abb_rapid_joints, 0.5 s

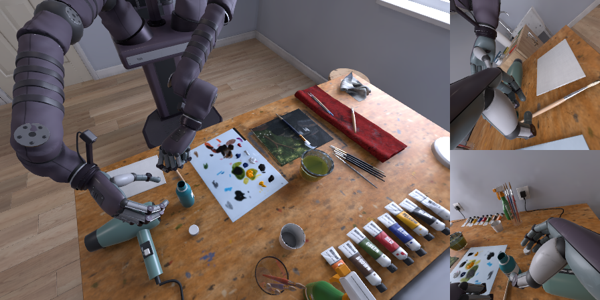R joints 19 72 2 30 44 52 -25, 824 -262 126, 4 78 -63, 100 -5 0, 59, tips 15 5 140, 21 79 141, 4 79 141, -12 79 136, -27 82 121. L joints -5 78 30 70 -40 8 -36, 723 -193 42, 25 -17 -95, -28 93 -24, 10, tips 15 -23 122, 16 -61 123, 7 -35 80, -9 -33 70, -22 -32 62. Torso joints 534. Camera 1102 -213 600, -53 27 -80, 47 88 -1
T_ROB_R: MoveAbsJ [18.8,72.4,1.7,29.6,43.5,51.8,-25.5], vmax, fine, tool0;
T_ROB_R: g_MoveTo 58.6;
T_ROB_R: Set_thumb [15.2,5.2,140.0];
T_ROB_R: Set_index [20.6,78.9,140.8];
T_ROB_R: Set_middle [4.0,78.7,140.6];
T_ROB_R: Set_ring [-12.5,79.0,136.1];
T_ROB_R: Set_little [-27.2,81.9,120.6];
T_ROB_L: MoveAbsJ [-5.3,77.9,30.0,70.3,-39.9,7.9,-36.3], vmax, fine, tool0;
T_ROB_L: g_MoveTo 10.4;
T_ROB_L: Set_thumb [15.5,-22.8,121.9];
T_ROB_L: Set_index [15.8,-61.4,122.7];
T_ROB_L: Set_middle [6.5,-35.1,79.6];
T_ROB_L: Set_ring [-9.0,-32.5,70.3];
T_ROB_L: Set_little [-22.1,-31.8,62.5];
Set_torso [534.0];

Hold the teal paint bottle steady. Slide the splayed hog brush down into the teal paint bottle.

T_ROB_R: g_MoveTo 58.4;
T_ROB_R: Set_thumb [15.3,5.4,140.0];
T_ROB_R: Set_index [20.6,78.8,140.9];
T_ROB_R: Set_middle [4.0,78.3,140.6];
T_ROB_R: Set_ring [-12.4,79.2,136.1];
T_ROB_L: MoveAbsJ [-10.9,86.5,34.7,50.0,-45.7,31.0,-41.0], vmax, fine, tool0;
T_ROB_L: g_MoveTo 10.3;
T_ROB_L: Set_thumb [15.4,-22.6,122.0];
T_ROB_L: Set_index [15.3,-61.3,122.7];
T_ROB_L: Set_middle [6.5,-35.2,79.7];
T_ROB_L: Set_ring [-9.0,-32.5,70.4];
T_ROB_L: Set_little [-22.2,-31.9,62.4];
